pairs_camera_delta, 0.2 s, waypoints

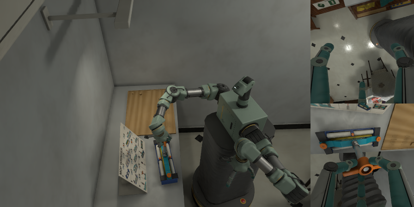R 54 243 1649, 19 46 87, 38 -85 36, 34, tips 0 -22 144, 25 12 145, -23 10 145. L 426 369 1323, 6 70 71, -30 -67 68, 142, tips 0 82 147, 71 -41 147, -71 -41 147. Base. Camera 1624, -6 -70 -71

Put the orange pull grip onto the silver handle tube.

R: position x=+1 y=+8 z=+8 grip=-15 thumb thumb_x=+0 thumb_y=+0 thumb_z=+0 index index_x=-8 index_y=-2 index_z=-3 middle middle_x=+8 middle_y=-1 middle_z=-3 | L: position x=+0 y=+0 z=+0 | base forward=+0 left=+0 turn_left=+0.0
